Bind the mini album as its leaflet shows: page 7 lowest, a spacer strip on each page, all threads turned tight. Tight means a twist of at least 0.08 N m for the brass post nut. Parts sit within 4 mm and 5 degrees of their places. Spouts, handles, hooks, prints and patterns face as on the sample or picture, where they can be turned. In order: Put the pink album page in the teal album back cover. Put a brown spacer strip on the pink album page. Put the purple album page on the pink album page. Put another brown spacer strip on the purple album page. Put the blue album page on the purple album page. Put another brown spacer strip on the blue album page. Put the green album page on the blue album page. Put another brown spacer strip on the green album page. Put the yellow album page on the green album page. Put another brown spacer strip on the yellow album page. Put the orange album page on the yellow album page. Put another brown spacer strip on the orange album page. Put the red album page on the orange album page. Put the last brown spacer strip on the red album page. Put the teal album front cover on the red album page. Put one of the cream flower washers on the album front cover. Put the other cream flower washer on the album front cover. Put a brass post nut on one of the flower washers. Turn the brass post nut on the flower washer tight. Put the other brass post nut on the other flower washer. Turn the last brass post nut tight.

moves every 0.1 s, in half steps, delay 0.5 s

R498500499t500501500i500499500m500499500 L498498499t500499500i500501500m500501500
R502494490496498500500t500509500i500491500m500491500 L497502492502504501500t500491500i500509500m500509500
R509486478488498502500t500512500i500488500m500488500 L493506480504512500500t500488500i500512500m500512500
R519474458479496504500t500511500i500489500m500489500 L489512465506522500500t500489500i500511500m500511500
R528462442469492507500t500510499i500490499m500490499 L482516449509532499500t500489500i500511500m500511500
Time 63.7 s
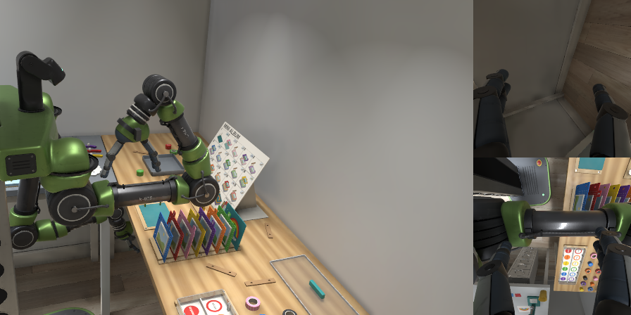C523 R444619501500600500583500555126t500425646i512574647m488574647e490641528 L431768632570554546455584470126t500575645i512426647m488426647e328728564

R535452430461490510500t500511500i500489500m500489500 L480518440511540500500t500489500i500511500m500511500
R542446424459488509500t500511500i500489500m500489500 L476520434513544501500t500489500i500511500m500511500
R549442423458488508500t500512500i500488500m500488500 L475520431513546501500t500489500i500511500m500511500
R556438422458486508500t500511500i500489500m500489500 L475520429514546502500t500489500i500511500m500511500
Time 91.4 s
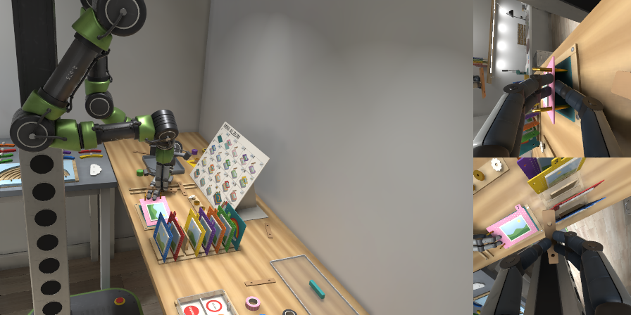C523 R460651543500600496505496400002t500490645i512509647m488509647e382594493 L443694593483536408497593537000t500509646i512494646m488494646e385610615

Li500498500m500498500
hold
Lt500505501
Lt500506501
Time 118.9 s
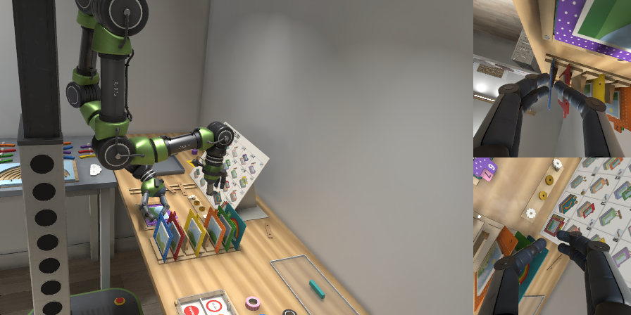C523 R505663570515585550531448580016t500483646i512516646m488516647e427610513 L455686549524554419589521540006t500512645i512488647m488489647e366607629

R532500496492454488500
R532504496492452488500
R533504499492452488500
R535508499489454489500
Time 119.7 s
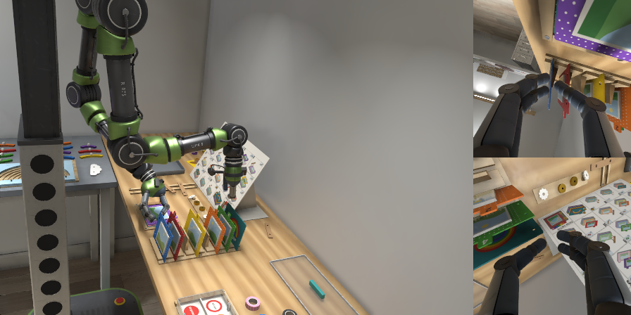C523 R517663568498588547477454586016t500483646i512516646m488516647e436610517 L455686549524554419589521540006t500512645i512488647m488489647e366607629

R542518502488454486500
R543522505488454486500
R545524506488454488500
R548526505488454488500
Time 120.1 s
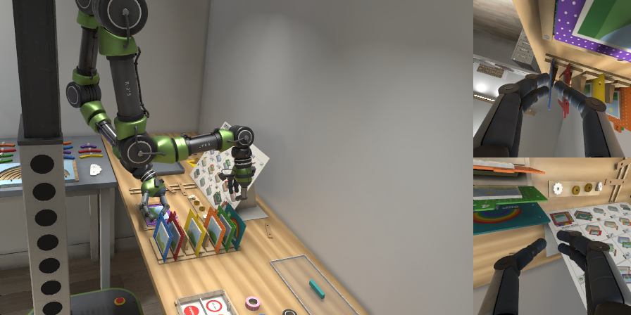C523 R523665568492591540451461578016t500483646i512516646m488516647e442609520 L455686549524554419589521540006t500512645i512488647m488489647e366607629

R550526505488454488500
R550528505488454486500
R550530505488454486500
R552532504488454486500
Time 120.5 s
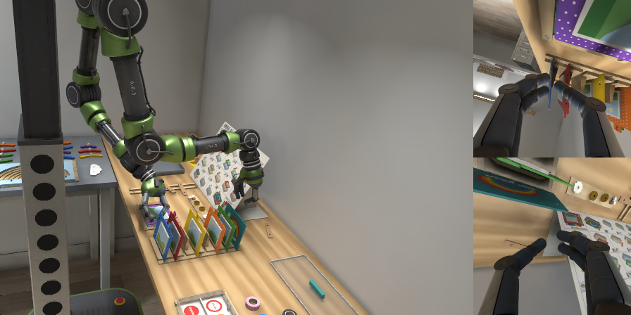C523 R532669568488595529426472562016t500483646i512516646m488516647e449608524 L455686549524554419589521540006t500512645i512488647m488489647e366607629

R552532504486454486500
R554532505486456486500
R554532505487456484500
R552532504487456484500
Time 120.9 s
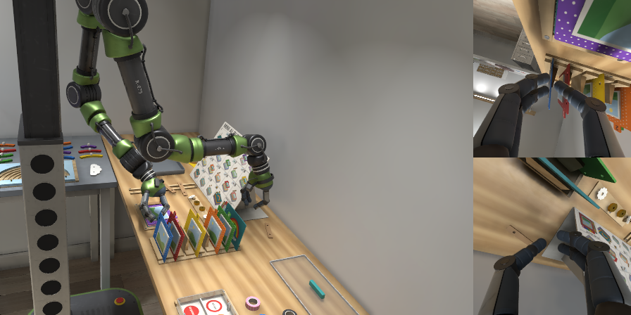C523 R539673569488597520412480543016t500482646i512516646m488516647e454607526 L455686549524554419589521541006t500512645i512488647m488489647e366607629

R550536504487458484500
R543538505488464486500
R527546503493474491500
R514542502496486494500
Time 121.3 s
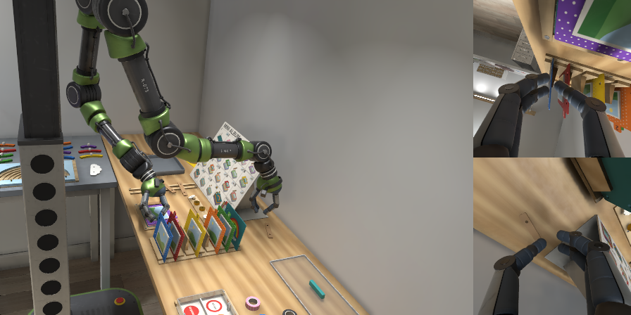C523 R549679570491599510403489519016t500482646i512516646m488516647e460604529 L455686549524554419589521541006t500512645i512488647m488489647e366607629

R504528500
hold
hold
hold
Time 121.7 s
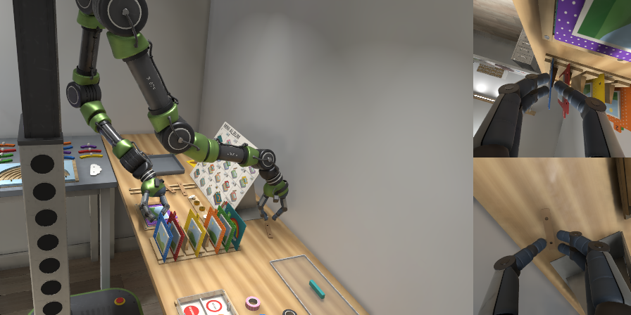C523 R558687571498600500400498495016t500482646i512516646m488516647e469600533 L455686549524554419589521541006t500512645i512488647m488489647e366607629

hold
hold
R495510502 L502504486
R494522504 L507508473
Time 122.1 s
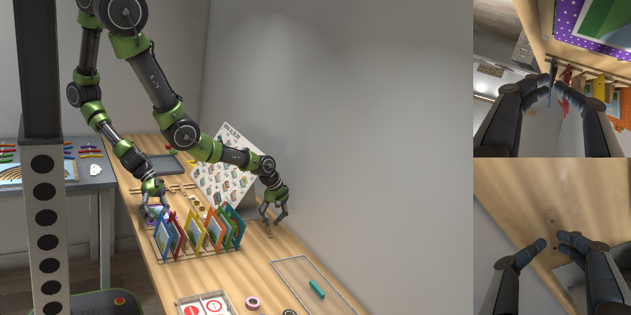C523 R559691571500600500400500492016t500482646i512516646m488516647e471599534 L455686549524554419589521540006t500512645i512488647m488489647e366607629

R494530504501500498500 L511510463
R495530502 L510510465
R497526501 L509508467
R497520501 L507508473
R496512500 L504506480
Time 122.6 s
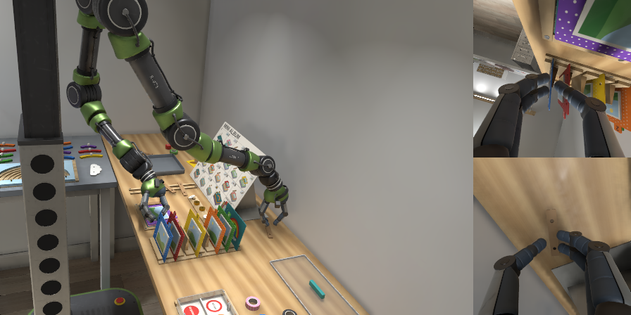C523 R559692571500600500400500492016t500482646i512516646m488516647e471598535 L455686548524554419589521541006t500512645i512488647m488489647e366607629

hold
hold
Rt500505500i500496500m500496500 Lt500496500i500504500m500504500
Rm500495500 Lt500495500i500505500m500505500
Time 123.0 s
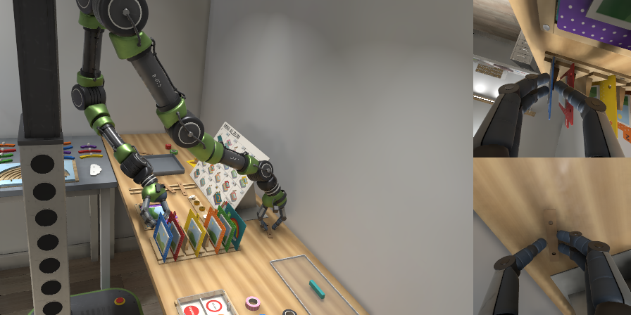C523 R558697571500600500400500492016t500482646i512516646m488516647e474597536 L457688542524554419589521541006t500512645i512488647m488489647e371608627

Rt500506500i500496500m500495500 Li500505500m500505500
Rt500501500i500495500m500494500 Lt500496500i500505500m500505500
R498500499t500503499i500498500m500498499 Lt500497499i500502499m500503499
Rt500506497i500496498m500495498 Lt500493496i500505497m500505497
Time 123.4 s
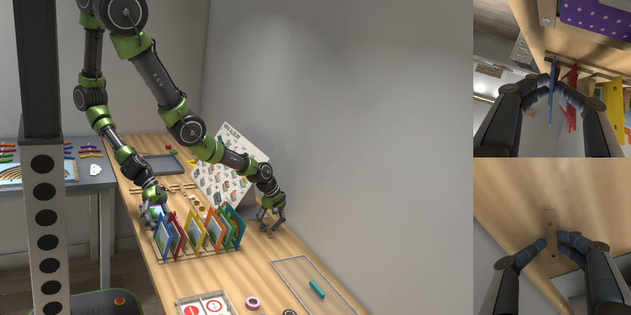C523 R558698571501600500400501492016t500483646i512516646m488516647e475596537 L457689540524554419589521540006t500512645i512488647m488489647e373609626

Lt500489494i500507496m500508496
Rt500507497i500496498m500495498 Lm500508496
Li500508497m500509496
Rt500505499i500497500m500496499
Rt500506498i500496499m500495498
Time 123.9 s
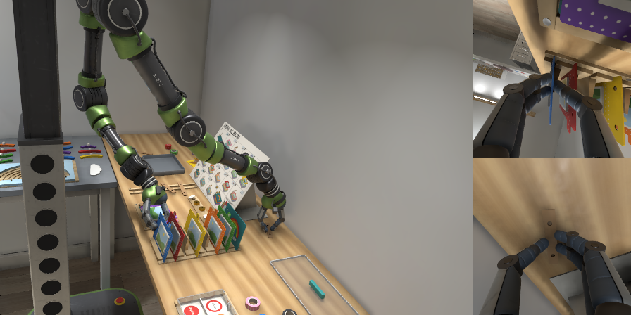C523 R558698571501600500400501492009t500486646i512512647m488512647e475596537 L457689540524554419589521540000t500509646i512492647m488493648e373609626

Ri500495499
Rt500507497i500495498m500494498
hold
Rt500509496i500493497m500493497
R496494498 L498490506
R498482499 L497478518
R498462499 L492464534
R498436499 L485458548
R486422496499504502500 L480456559
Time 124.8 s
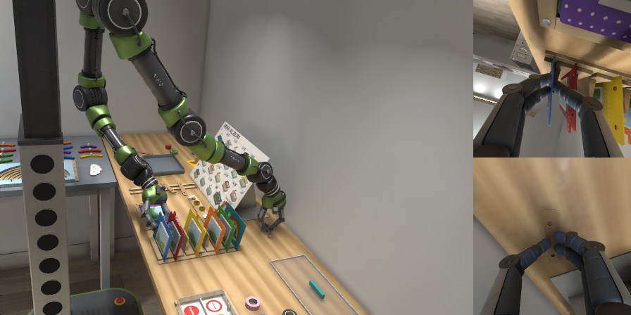C523 R558698572501600500400501493002t500490644i512510646m488510646e475596537 L457689540524554419589521540000t500507645i512493646m488493647e373609626

R473416493498512504500 L473458571
R457420489498518506500 L471458579
R446428484498524506500 L471460579
R439434481497528507500 L473462575
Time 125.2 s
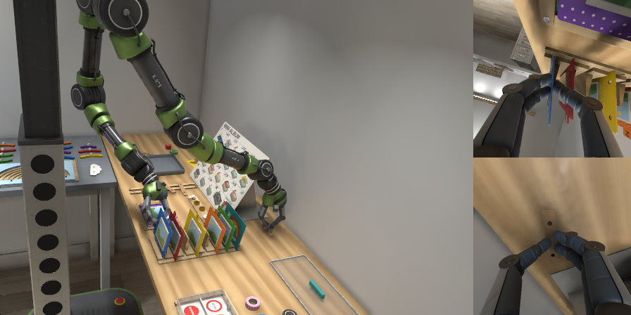C523 R558694571500600500400500493002t500490644i512510646m488510646e473597536 L457685544524554419589521540000t500507645i512493646m488493647e370608628

R435440479497530507500 L472464573500500500500
R426440476496534509500 L472464577498498504500
R412438472496538509500 L470462583497500507500
R397438466496542509500 L474468574492500514500
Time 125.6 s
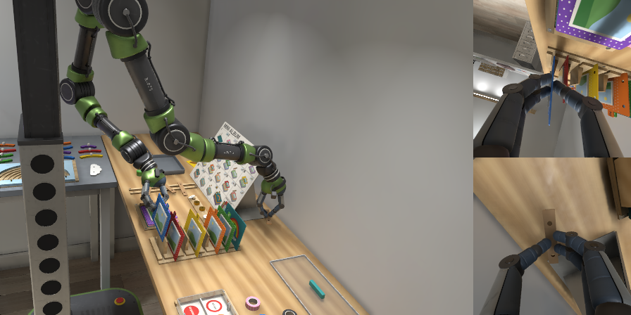C523 R554681570499600499400499499002t500490644i512510646m488510646e464602532 L453678556524554419589521541000t500507645i512493646m488493647e359605631

R384442461496544509500 L481482551488502523500
R375452457498546510500 L490498530484500534500
R369464454498546510500 L496508520483500541500
R368474452501546509500 L499512517482498544500
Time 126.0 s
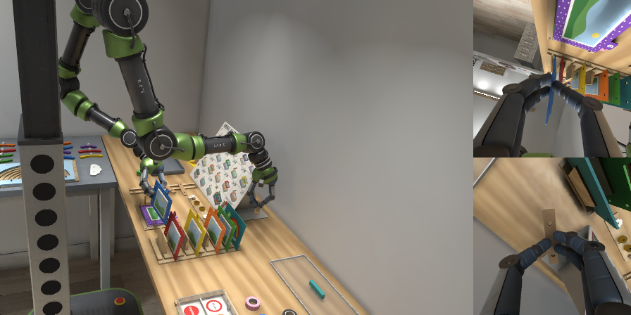C523 R542670567494600499402495518002t500490644i512510646m488510646e455606528 L449672570524554420588523542000t500507645i512493646m488493647e346601627

R367482451501546507500 L499512517482498544500
R367486449503546508500 L500512515482498542500
R369488450503544508500 L498510514484500543500
R384490456504538506500 L496510514484500543500
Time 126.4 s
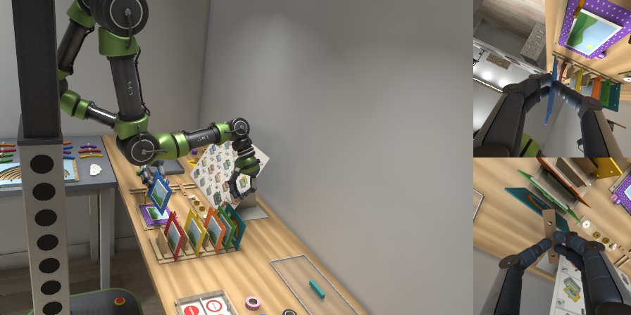C523 R523661560489599500410490542002t500490644i512510646m488510646e443609522 L445669578516551416584538539000t500507645i512493646m488493647e342599612

R410494467504530506500 L499510513484500543500
R442496478503520503500 L499510513483500545500
R470498488 L502510512482498542500
R489500495 L500510511482498542500
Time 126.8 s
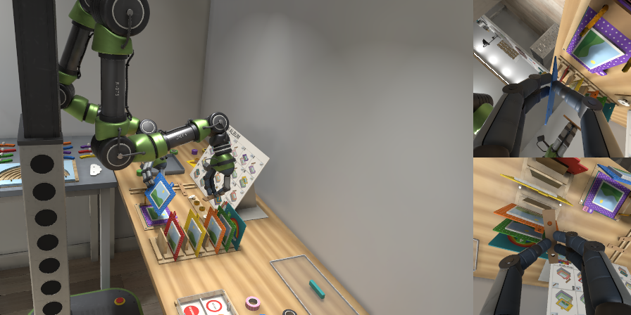C523 R500657552486599504425486564002t500490644i512510646m488510646e427610512 L445671581505544410570562535000t500507645i512493646m488493647e350603608

R498500499499500502500 L500510511482498542500
L500510511483500545500
L498512510483500545500
R498500499 L497512512482500542500
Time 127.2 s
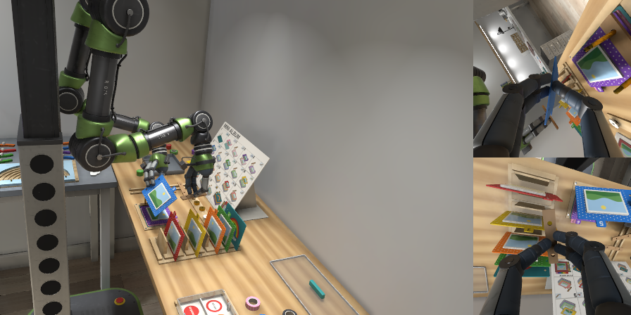C523 R486656547485598509437483576002t500490644i512510646m488510646e416608503 L445673583495535407551581528000t500507645i512493646m488493647e360607608

L496514514482498542500
L498516514483498541500
L498520514486500540500t500492497i500509496
L497526512487500531500
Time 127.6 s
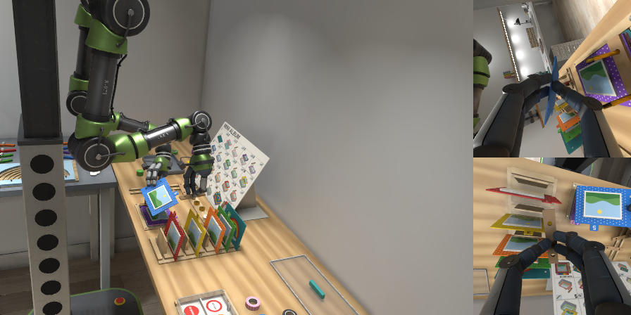C523 R485656547484598509438483576002t500490644i512510646m488510646e415608503 L445675585488521403525595518000t500507645i512492647m488493647e373609611

L497534507492500520500
L498534504
hold
L498510499
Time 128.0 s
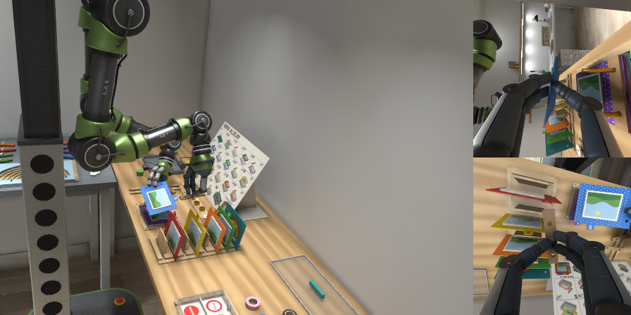C523 R485656547484598509438483576002t500490644i512510646m488510646e415608503 L444677587486509401504600509000t500507645i512492647m488493647e381610614

hold
hold
hold
L497504507496500498500
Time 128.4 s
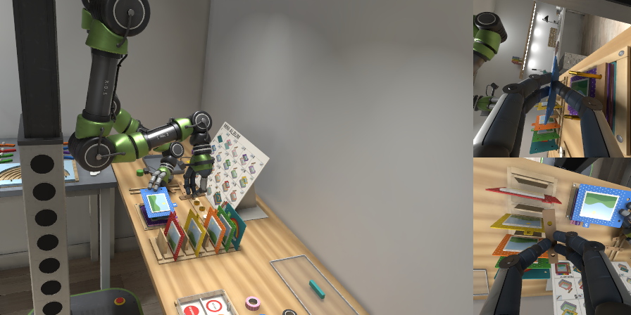C523 R485656547484598509438483576002t500490644i512510646m488510646e415608503 L444682589485503401492600504000t500507645i512493647m488493647e390610617

L495508517491502496500
L493510523486502496500
L493508521486502496500
L494510515494500500500
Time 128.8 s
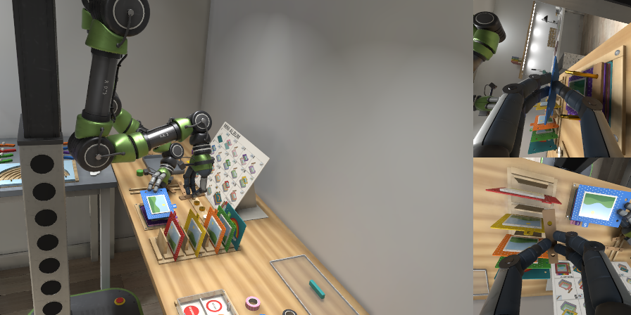C523 R485656547484598509438483576002t500490644i512510646m488510646e415608503 L444683588485503401492600504000t500507645i512493647m488493647e391610618

L497514507504500502500
L497518501512500503500
L498518499514500504500
L499520497519502501500
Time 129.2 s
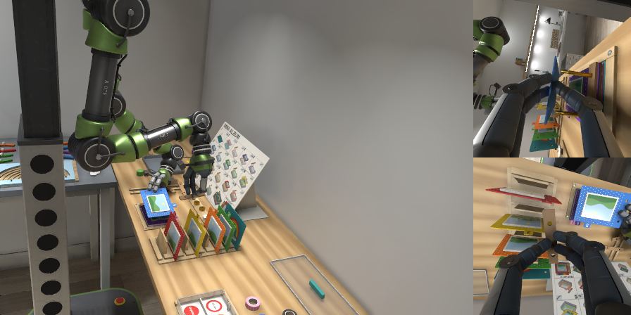C523 R485656547484598509438483576002t500490644i512510646m488510646e415608503 L444684591484498401493600499000t500507645i512493647m488493647e395610620

L498522499524502499500
L499520497530502495500
L498514499532502492500
L498510499532502490500
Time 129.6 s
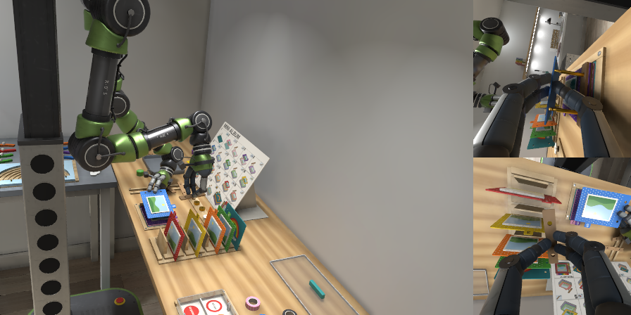C523 R485656547484598509438483576002t500490644i512510646m488510646e415608503 L443687593484499401492600500000t500507645i512493647m488493647e398609621

L499508497531502489500t500493497i500506497m500506497
L499508497526502489500t500498499i500502499m500502499
L499506497521502491500t500501500i500499500m500499500
Lt500502500i500497500m500498500
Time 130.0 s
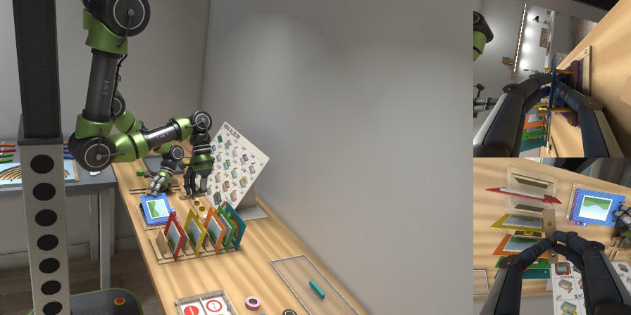C523 R485656547484598509438483576002t500490644i512510646m488510646e415608503 L443691593483513402493599515000t500507645i512493646m488493647e394610619

Lt500503500i500496500m500497500
hold
Lt500503500m500498500
Lt500504500
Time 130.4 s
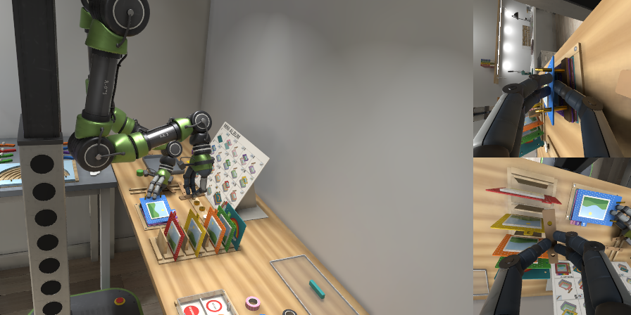C523 R485656547484598509438483576002t500490644i512510646m488510646e415608503 L443693592483531406500595532000t500508645i512493646m488493647e386610616

hold
Lt500504501
Lt500505502
hold
Lt500505502
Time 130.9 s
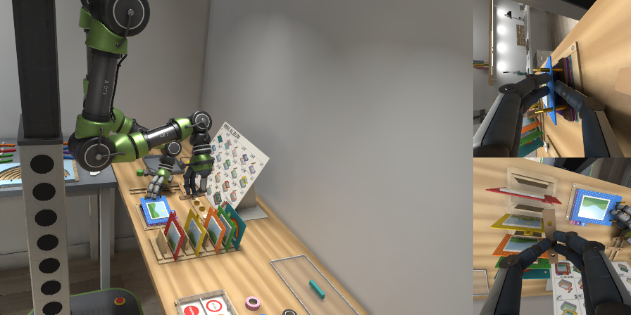C523 R485656547484598509438483576002t500490644i512510646m488510646e415608503 L443693592483535408501594535003t500509645i512489646m488490647e384610615

Lt500505502
hold
Lt500506502
hold
hold
Lt500506502
Lt500507502
Lt500507503
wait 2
Lt500507502
R497500503 L498502499
R486508518503504499500 L497502507503500499500t500508502
R473518539504508500500 L496502520504500500500
R455530566506512500500 L495500528507500499500
R442540588508516501500 L496496531509502499500
R434546602511518500500 L496482526514502497500
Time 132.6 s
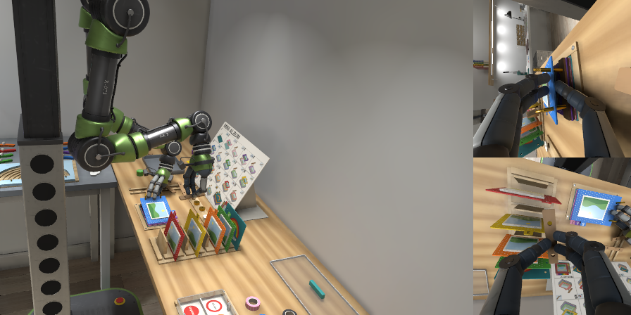C523 R485656547484598509438483576002t500490644i512510646m488510646e415608503 L443693593483535408501594535005t500511645i512488646m488489647e384610615

R430548607511520500500 L500468526517502496500t500503501
R427550608511520500500 L517456537516506487500t500496499
R425550607511520500500 L539452553512510477500t500495499
R428548605511520500500 L559456566507512468500t500495499
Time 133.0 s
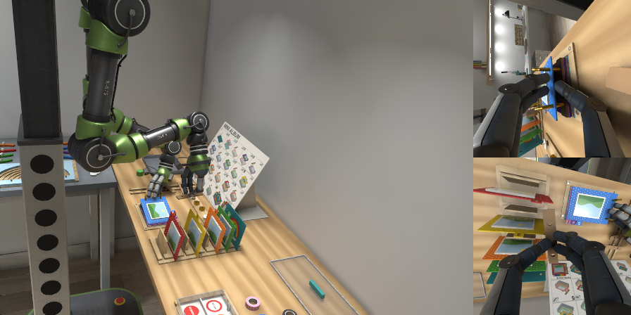C523 R481659552484598511441482578002t500490644i512510646m488510646e417608502 L443693595484537409502593537007t500512645i512488646m488489647e383610614

R433546598510518502500 L569464570501514466500
R450542574504514500500 L560474559499512471500
R466538551498508499500 L546482545498510480500
R483526525496504498500 L524490525498506488500
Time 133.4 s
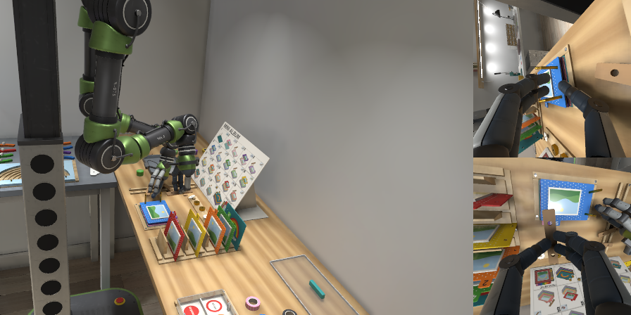C523 R470667570486597518449478583002t500490644i512510646m488510646e423609502 L444689600484545412505589545012t500518647i512488646m488489647e380610613

R492512510498502499500
R496502500
hold
hold
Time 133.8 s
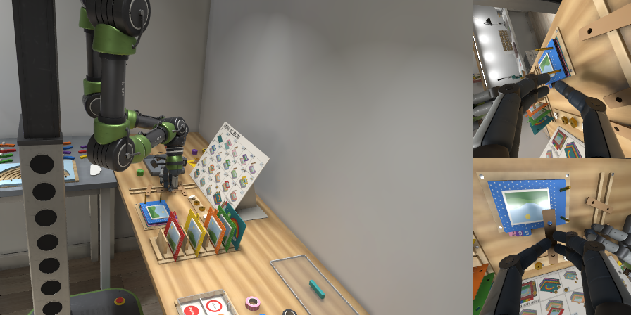C523 R459676588489597523459474587002t500490644i512510646m488510646e429610510 L455682613486550415526585546007t500513646i512488646m488489647e386610616

hold
R483502499
R465504501
R447506502498498499500
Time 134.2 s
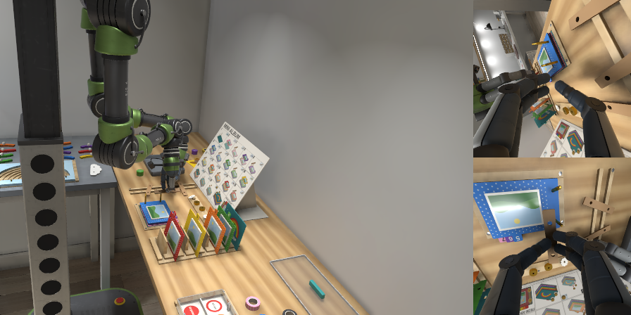C523 R457679590490597522460476588002t500490644i512510646m488510646e430610512 L457681615486550415530584545007t500513646i512488646m488489647e388610617

R442506504
R445504503498498499500
R454504502498498499500
R470508500496498498500
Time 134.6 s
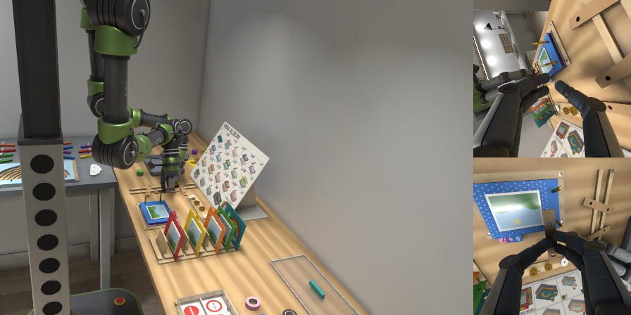C523 R457679590490597522460475588002t500490644i512510646m488510646e430610512 L458681615486550415530584545007t500513646i512488646m488489647e388610617

R484514502494500498500
R493516501494500498500
R497518501493500497500
R498526499489500495500
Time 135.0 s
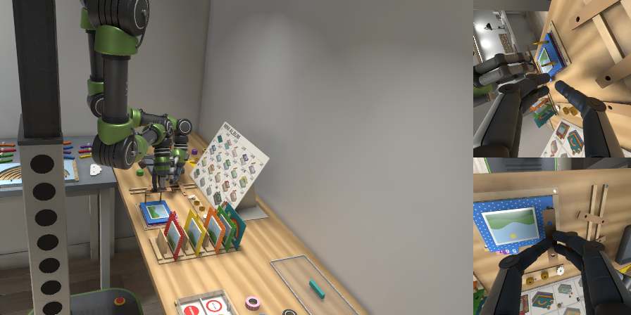C523 R448680591490597521459477588002t500490644i512510646m488510646e430610511 L457681615486550415530584545007t500513646i512488646m488489647e388610617

R497534501485500494500
R497542503484500491500
R497544503482500490500
R497538503486500492500t500505497i500496498m500496498
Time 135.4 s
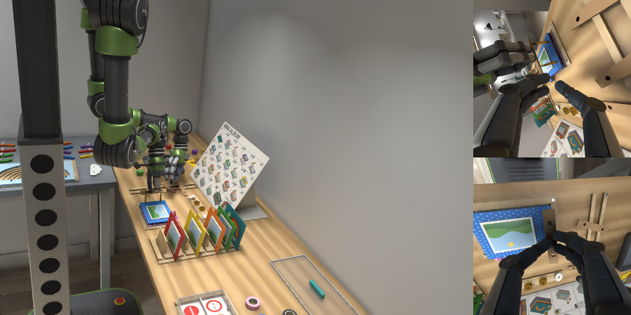C523 R444682591492598519458479589002t500490644i512510646m488510646e430610512 L458681615486550415530584545007t500513646i512488646m488489647e388610617

R497528501487500495500t500499500i500501500m500501500
R498516499t500494501i500505501m500505501
Rt500493502m500506501
Rt500494501
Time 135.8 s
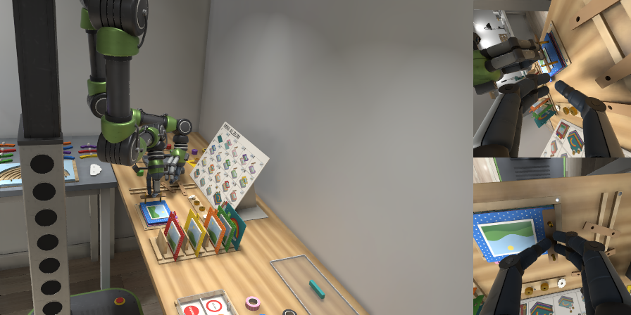C523 R444687591495599511458488590002t500490644i512510646m488510646e431610518 L457681615486550415530584545007t500513646i512488646m488489647e388610617

Rm500502500
Rt500499500
hold
R498494499502500501500 L505498493500500496500
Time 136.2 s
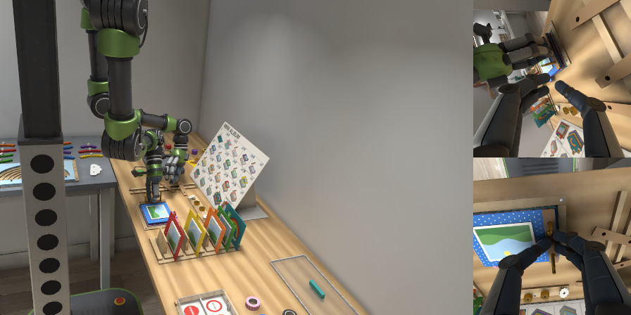C523 R444693592498600503457496590004t500489644i512511646m488511646e431610524 L457681615486550415530584545007t500513646i512488646m488489647e388610617

R499486497506500502500 L518498484501502487500
R500472496511500505500 L533498468502504479500
R501456492518500508500 L549498455504508469500
R502438490526500511500 L562500445506510464500
R505424487531500515500 L568500440506510459500
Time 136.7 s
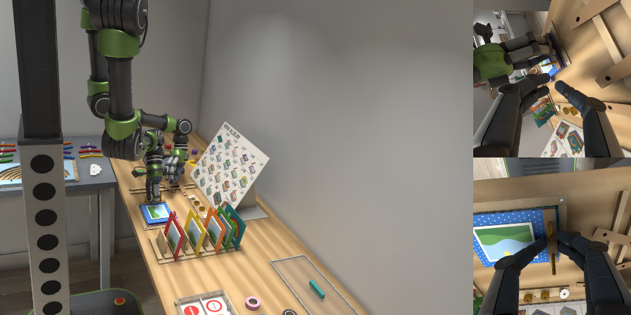C523 R444693592498600503457497590014t500483645i512514647m488515647e431610524 L457681615486550415530584545007t500513646i512488646m488489647e388610617

R516418472528496512500t500495500i500506500m500506500 L572500437507508457500
R535418447519492506500 L572498437505508457500
R553420425510490498500m500505500 L572498437506508455500
R564422409504490495500 L571498439506510455500
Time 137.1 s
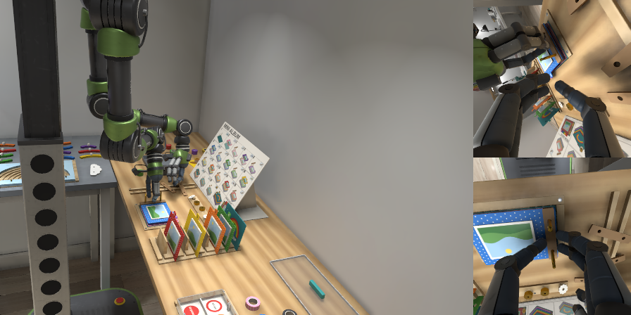C523 R444689592496600508458491590014t500483646i512515647m488515647e431610520 L462681611489552415539580545007t500513646i512488646m488489647e387610616

R568424405500490494500 L571500439506510455500
R569424403500492496500 L571500439505508457500
R568424405497494497500 L571500439505508457500
R568424405497494497500 L571500439505508457500
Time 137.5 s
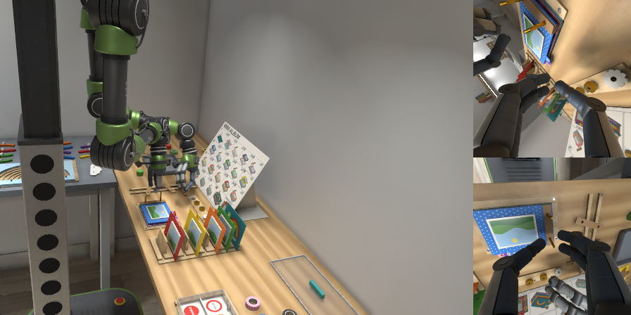C523 R447676588489597524457474587021t500480646i512518647m488518647e429610506 L475682601497557418560567544007t500513646i512488646m488489647e387610616

R565426406 L566506434504508458500
R564430408497494497500 L557514431505506467500
R555438419 L545522434503504477500
R544452436 L530522443
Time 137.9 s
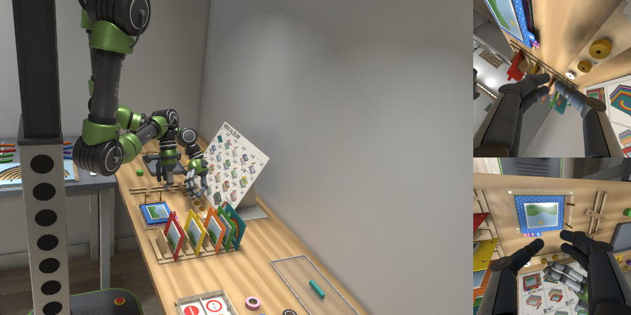C523 R458663573490596525451473583025t500478646i512520647m488520647e422607494 L487682590507559420577548542007t500513646i512488646m488489647e390610616

R528468460499498497500 L516518461
R515484480 L507510479
hold
hold
